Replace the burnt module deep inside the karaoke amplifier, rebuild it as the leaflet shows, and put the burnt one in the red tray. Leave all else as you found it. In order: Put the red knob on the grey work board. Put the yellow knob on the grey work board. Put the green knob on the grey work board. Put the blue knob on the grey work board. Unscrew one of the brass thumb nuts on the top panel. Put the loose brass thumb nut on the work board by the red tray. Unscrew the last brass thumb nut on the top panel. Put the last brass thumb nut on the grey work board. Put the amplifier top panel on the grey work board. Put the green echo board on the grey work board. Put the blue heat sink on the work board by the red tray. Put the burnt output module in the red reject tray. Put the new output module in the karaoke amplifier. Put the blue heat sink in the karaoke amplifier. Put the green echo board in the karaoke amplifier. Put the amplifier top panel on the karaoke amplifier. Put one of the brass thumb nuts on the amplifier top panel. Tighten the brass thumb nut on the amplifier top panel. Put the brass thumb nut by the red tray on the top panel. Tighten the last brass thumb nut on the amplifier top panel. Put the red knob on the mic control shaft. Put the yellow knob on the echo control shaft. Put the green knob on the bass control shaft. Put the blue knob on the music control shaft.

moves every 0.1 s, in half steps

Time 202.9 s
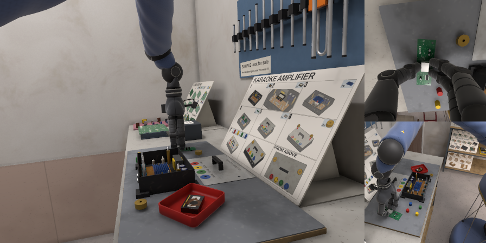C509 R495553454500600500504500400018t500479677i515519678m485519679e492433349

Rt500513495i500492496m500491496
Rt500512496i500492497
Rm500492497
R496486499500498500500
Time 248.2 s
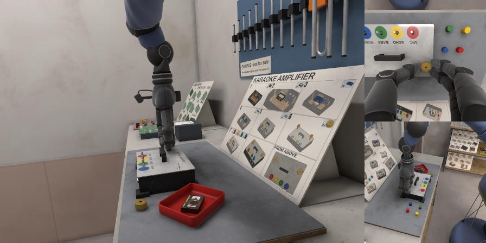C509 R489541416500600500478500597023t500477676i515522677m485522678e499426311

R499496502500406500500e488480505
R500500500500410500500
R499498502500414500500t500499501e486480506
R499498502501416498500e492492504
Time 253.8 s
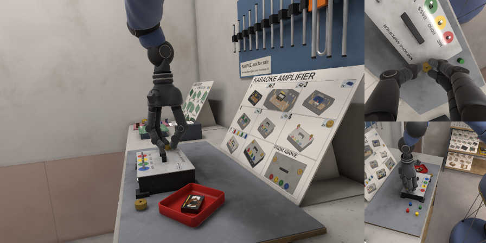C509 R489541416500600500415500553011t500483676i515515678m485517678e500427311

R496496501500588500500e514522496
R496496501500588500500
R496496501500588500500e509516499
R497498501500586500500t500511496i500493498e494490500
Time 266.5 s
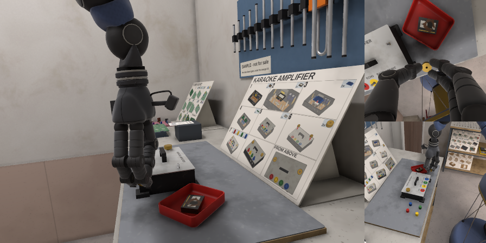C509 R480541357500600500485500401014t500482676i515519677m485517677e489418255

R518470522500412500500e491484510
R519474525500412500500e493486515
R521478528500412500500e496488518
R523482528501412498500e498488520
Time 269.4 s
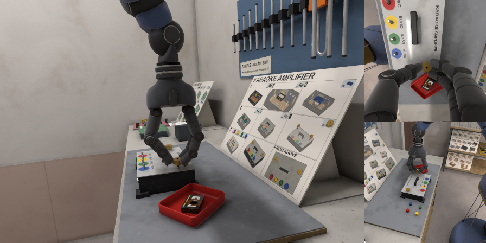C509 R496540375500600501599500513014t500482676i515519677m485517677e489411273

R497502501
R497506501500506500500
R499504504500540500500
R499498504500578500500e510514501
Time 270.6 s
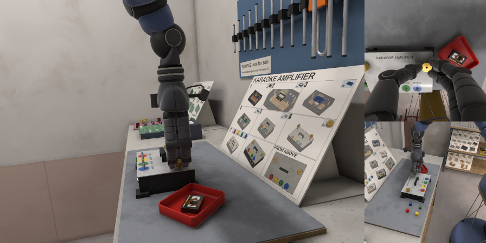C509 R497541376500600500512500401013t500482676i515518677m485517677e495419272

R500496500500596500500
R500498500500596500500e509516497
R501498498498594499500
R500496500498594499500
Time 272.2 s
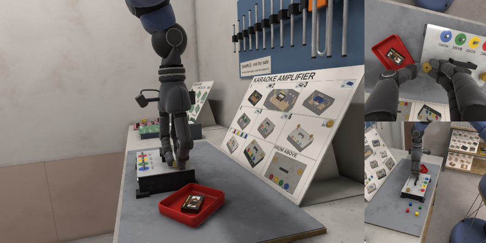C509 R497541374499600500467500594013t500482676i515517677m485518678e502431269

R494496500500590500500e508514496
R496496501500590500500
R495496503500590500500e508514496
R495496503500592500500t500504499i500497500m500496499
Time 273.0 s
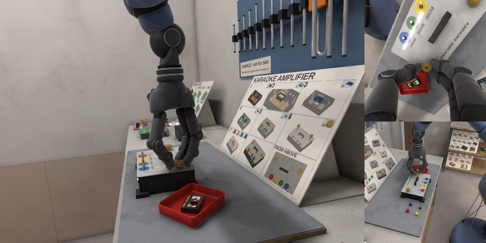C509 R496541375500600500574500567017t500480676i515519677m485520678e503433269

R498496499500440500500
R501496498500416500500t500498500m500502500e493488496
R501498498500406500500t500498500
R500498500501406498500t500498500i500501500e492490499
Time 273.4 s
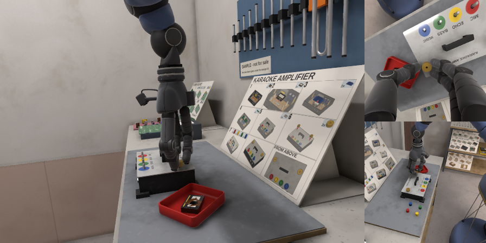C509 R496541374499600500519500598021t500478676i515521677m485522678e500429269

R499498502501406498500
R499496502500406500500e494490500
R499496502500406500500
R499498502500406500500t500499500i500501501e495490503
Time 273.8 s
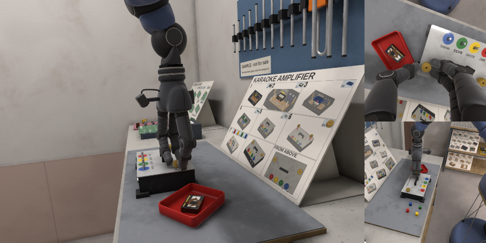C509 R497541374499600500449500586023t500477676i515521677m485522678e499426270

R500498500500406500500
R499496502501406498500e493488502
R499496504501406498500
R499496504501408498500e493490508
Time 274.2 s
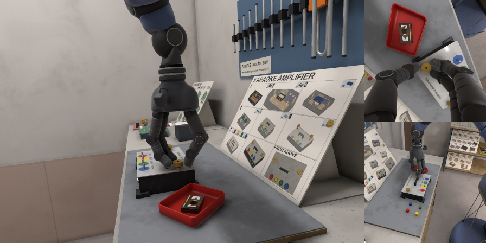C509 R497541375500600500405500531024t500476676i515523678m485522678e497422271

R499498504500410500500e501502503
R499498504500412500500
R499498502501412498500
R497498503501410498500
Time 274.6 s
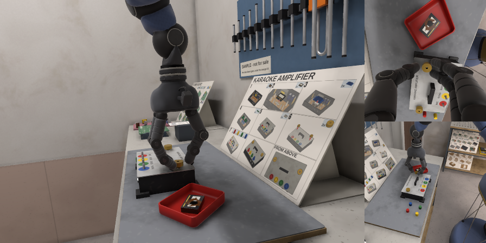C509 R498541375500600500407500464024t500476676i515523678m485522678e496422271

R494498505500408500500e494488506
R495498503500406500500
R495496503501406498500
R496496501501406498500e491488503
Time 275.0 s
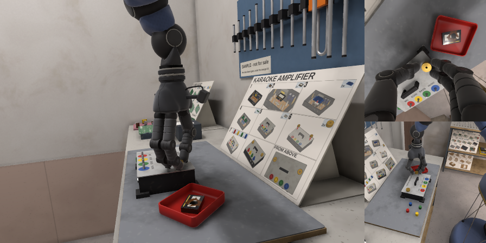C509 R497541376500600500447500416024t500476676i515523678m485522678e495419272

R496496501500406500500
R495498503500406500500e491488503
R495498503500406500500
R494496500501408498500
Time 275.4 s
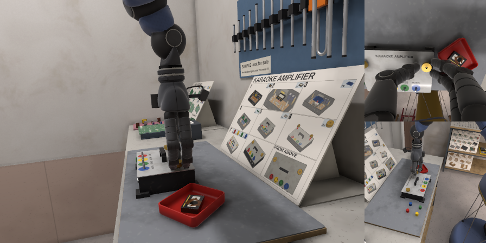C509 R496541376500600500525500403024t500476676i515523678m485522678e492415274

R494496500501408498500e491486501
R496498499500406500500
R496498499500406500500e489486503
R496498499500406500500
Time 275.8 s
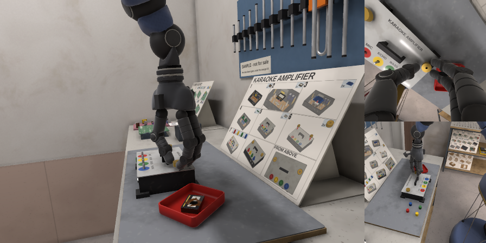C509 R496541376500600500577500437024t500476676i515523678m485522678e489411274

R494496498500406500500t500505500i500494500m500495500
R496496499500406500500e491488501
R497498497500408500500t500505500i500494500m500495500
R496498499500436500500t500505500i500500499m500501500
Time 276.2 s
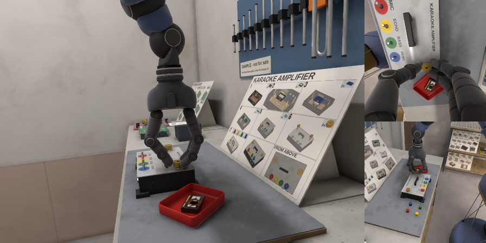C509 R496541375500600500600500504015t500480677i515518679m485518678e487408275

R497498501500474500500t500502499i500497499m500498499
Rt500504498i500494498m500495498
hold
Rt500505498
R497496501501530498500e503504499
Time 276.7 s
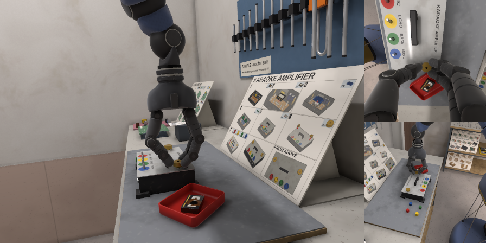C509 R496541375499600500599501515013t500482676i515517678m485517678e487408275

R497496501500568500500
R497496503500590500500m500495499e514518494
R499498504500596500500t500506498i500495498m500494498
R499496504500596500500t500508497i500494498m500493498e514518496
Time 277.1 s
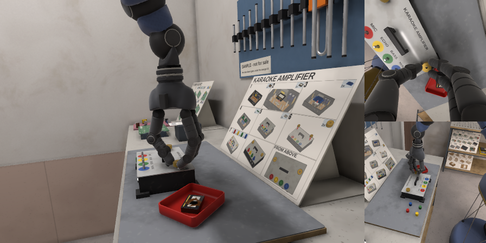C509 R496541376500600500589500455013t500482676i515516678m485517678e489411274

R499496502500596500500
R499498502500594500500t500507497
R499498502500594500500e512518495
R499496502500596500500
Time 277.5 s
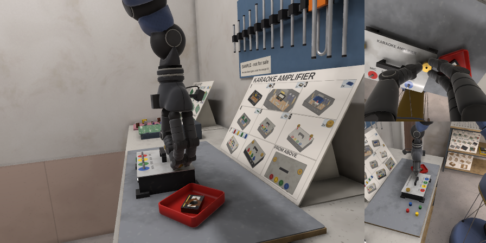C509 R496541376500600501536501407012t500482676i515516678m485517678e491414273

R499496502498596499500
R500498500500596500500e511516497
R500496500500596500500
R500496500500594500500
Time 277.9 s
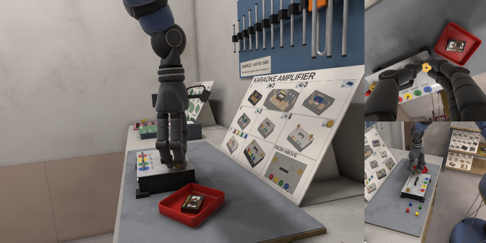C509 R497541376500600500463500407012t500482676i515516678m485516678e494417273

R500498500500594500500e512518495
R501496498500596500500
R499496497500596500500e510518495
R499496497500596500500
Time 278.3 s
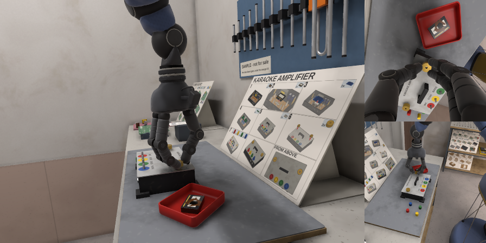C509 R497541375500600500415500447012t500482676i515516678m485517678e496421271

R499496497498594499500e509518497
R499496497500594500500e508516496
R497496497500596500500
R497496497500596500500e510516495
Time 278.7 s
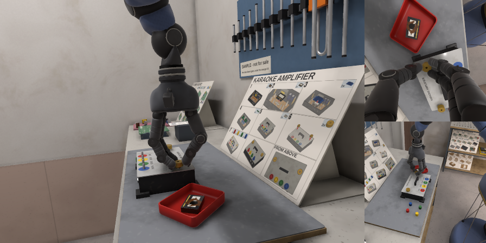C509 R497541375500600500404500527012t500482676i515516678m485517678e498424270

R496496499499594502500
R496496499499592502500e508516494
R496498499500592500500
R494496498500590500500e508516496
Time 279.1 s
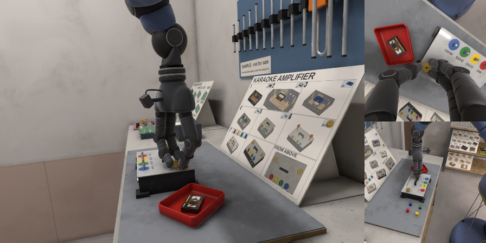C509 R497541374500600500438500578012t500482676i515516678m485517678e500427269

R494496500500590500500
R496496501500592500500e508514496
R496496501500592500500
R496496501500590500500e508514496
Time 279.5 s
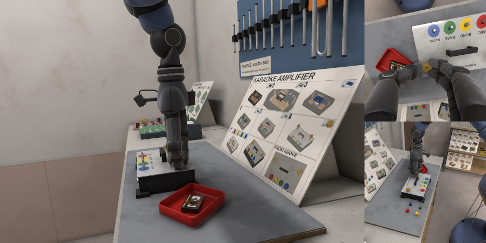C509 R496541374500600500512500599012t500482676i515516678m485517678e501430269

R496496501500590500500t500505498i500495498m500494497
R495496503500590500500t500502499i500498499m500498499e508514496
R495496503500590500500t500499500i500501500m500501500
R496496501500552500500t500498500i500502500m500502500e497496497
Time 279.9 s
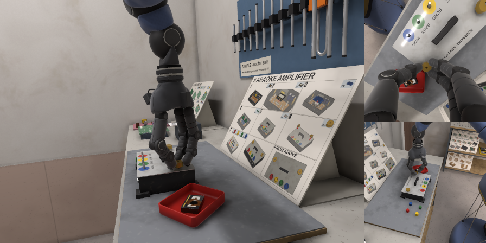C509 R496541375500600500573500568014t500481676i515517678m485518678e502433269

R497498501500498500500t500497500i500503500m500503500e484470499
R498498499500454500500t500497500i500504500m500503500e483468501
R498496499500422500500
R501498498500408500500i500503500m500502500e493492496
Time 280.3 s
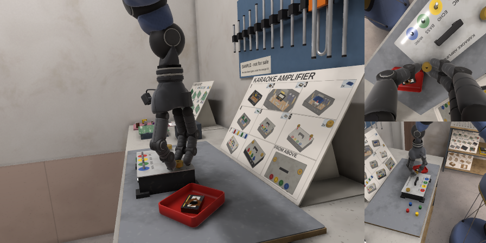C509 R496541374500600500551500586020t500478676i515521678m485521678e499427270

R500498500500406500500t500499500
R500496500500406500500e494490500
R500496500500406500500t500499501
R499496502501406498500t500499501e493488502
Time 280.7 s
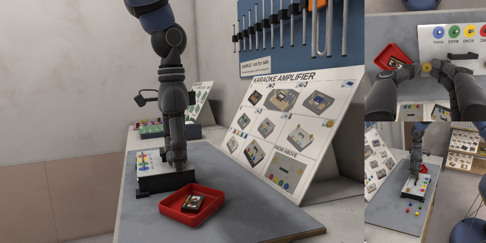C509 R496541374499600500481500598023t500477676i515522678m485522678e498424270

R501498503501408498500
R501498503500412500500
R499498502500414500500
R499498502501410498500
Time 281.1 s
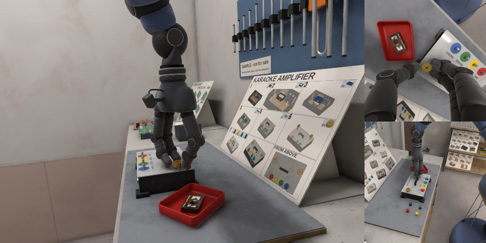C509 R497541374499600500429500570024t500476677i515523678m485522678e496422270

R499498504501408498500
R499496504498408499500
R499496504498406499500e494488506
R497498503500406500500
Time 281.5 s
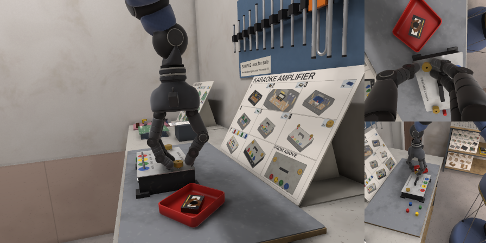C509 R498541375500600499400500497024t500476677i515523678m485522678e495420272

R495496503500406500500e491486501
R497498503501406498500
R497498503501406498500e491486503
R495496503500406500500
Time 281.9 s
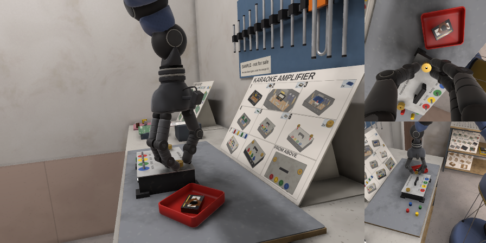C509 R497541376500600500427500431024t500476677i515523678m485522678e493416273

R495496503500408500500e491488503
R495498503500408500500
R495498503500406500500e492488504
R496498501500406500500
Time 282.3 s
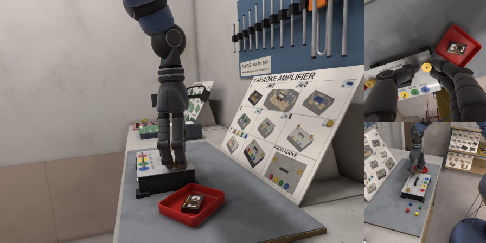C509 R497541376500600500491500400024t500476677i515523678m485522678e491413275

R496496501500406500500e489486501
R494496500500406500500
R494498498501406498500e489486501
R496498499503406499500
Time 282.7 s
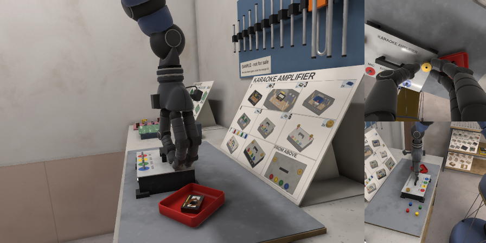C509 R496541376500600500559500419024t500476677i515523678m485522678e488409276

R496496499500406500500e491488501
R496498499500406500500t500502500i500498500m500498500
R496498501500408500500t500505500i500494500m500495500e488486505
R497498497500408500500t500505500m500495500
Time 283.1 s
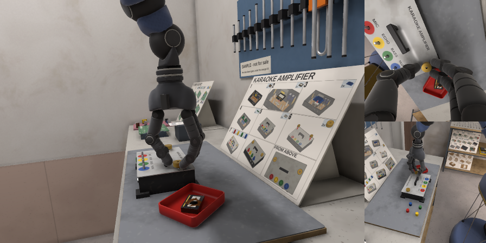C509 R496541375500600500598500479020t500478677i515521678m485520678e485406277

R496496499500420500500t500505500i500494500m500495500
R496496499500458500500t500505500i500494500m500499500
Rt500503499i500497499m500498499
R497498501t500505497i500495497m500495498
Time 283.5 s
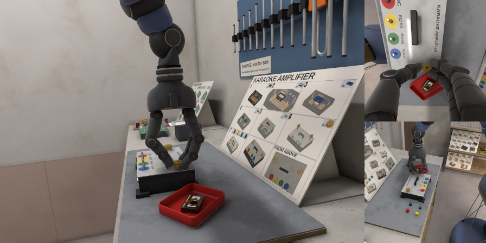C509 R496541375500600500599500515014t500482677i515517679m485518679e483404277

Rt500506497i500494497m500494498
R497498501500514500500m500495498e516518495
R497496503500552500500e532538485
R499496504500584500500m500495498
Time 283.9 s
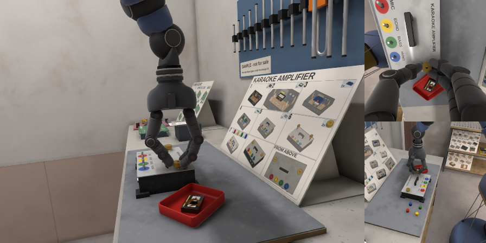C509 R496541375500600501600501497013t500482676i515517678m485518678e487408275

R499496502500596500500t500507498i500494498m500494498
R499496504498596499500t500508497i500494498m500494498
R499496504498594499500e513518498
R499496502500596500500
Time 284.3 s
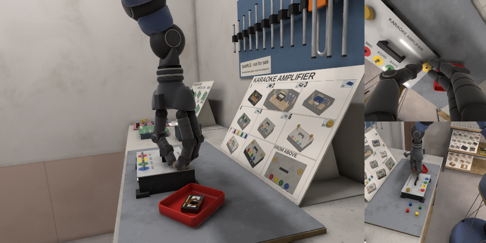C509 R496541376500600500572500431012t500482676i515516678m485517678e490413274

R499496502500596500500e513516493
R500496500500596500500
R500496500498594499500
R500496500500594500500e509516497
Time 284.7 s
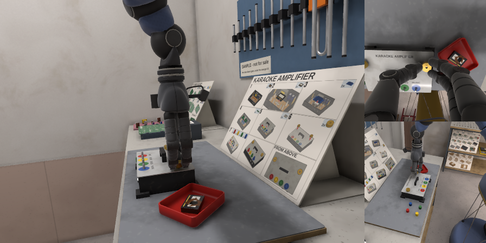C509 R497541376500600500507500400012t500482676i515516678m485517678e493417273

R500496500500596500500
R500496500500596500500
R501496498498596499500e511516497
R501496498498596499500
